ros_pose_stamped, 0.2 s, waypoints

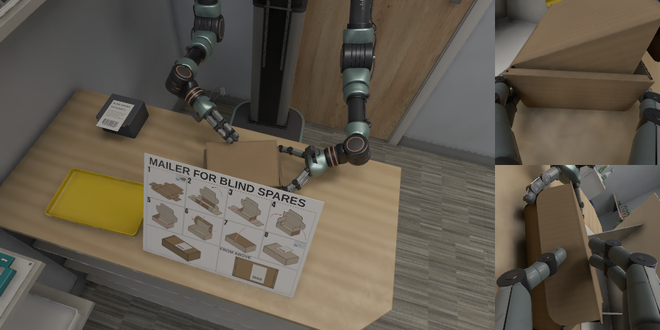R 568 -28 116, 48 81 -33, 56 0 83, 27, tips 0 -23 145, 12 21 147, -12 22 147. L 606 124 38, 25 -88 -41, -96 -27 0, 126, tips 0 80 143, 12 -79 144, -12 -77 144. Base. Camera 1144 133 905, -52 -10 -84, -22 98 1
right_pose: {position: {x: 0.5679, y: -0.0281, z: 0.1164}, orientation: {x: 0.406, y: 0.707, z: 0.579, w: 0.010}}
right_gripper: {position: 0.0269}
right_thumb: {thumb_x: 0.0000, thumb_y: -0.0226, thumb_z: 0.1453}
right_index: {index_x: 0.0115, index_y: 0.0211, index_z: 0.1466}
right_middle: {middle_x: -0.0115, middle_y: 0.0217, middle_z: 0.1466}
left_pose: {position: {x: 0.6058, y: 0.1236, z: 0.0385}, orientation: {x: 0.669, y: -0.506, z: 0.433, w: 0.329}}
left_gripper: {position: 0.1261}
left_thumb: {thumb_x: 0.0000, thumb_y: 0.0799, thumb_z: 0.1425}
left_index: {index_x: 0.0115, index_y: -0.0788, index_z: 0.1437}
left_middle: {middle_x: -0.0115, middle_y: -0.0769, middle_z: 0.1445}
base: {forward: 0.0000, left: 0.0000, turn_left: 0.000}

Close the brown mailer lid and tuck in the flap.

right_pose: {position: {x: 0.5712, y: -0.0285, z: 0.1180}, orientation: {x: 0.413, y: 0.717, z: 0.561, w: -0.030}}
right_gripper: {position: 0.0298}
right_thumb: {thumb_x: 0.0000, thumb_y: -0.0245, thumb_z: 0.1453}
right_index: {index_x: 0.0115, index_y: 0.0221, index_z: 0.1466}
right_middle: {middle_x: -0.0115, middle_y: 0.0227, middle_z: 0.1466}
left_pose: {position: {x: 0.6052, y: 0.1234, z: 0.0388}, orientation: {x: 0.668, y: -0.511, z: 0.432, w: 0.325}}
left_gripper: {position: 0.1239}
left_thumb: {thumb_x: 0.0000, thumb_y: 0.0649, thumb_z: 0.1475}
left_index: {index_x: 0.0115, index_y: -0.0678, index_z: 0.1477}
left_middle: {middle_x: -0.0115, middle_y: -0.0679, middle_z: 0.1475}
base: {forward: -0.0002, left: 0.0001, turn_left: -0.001}
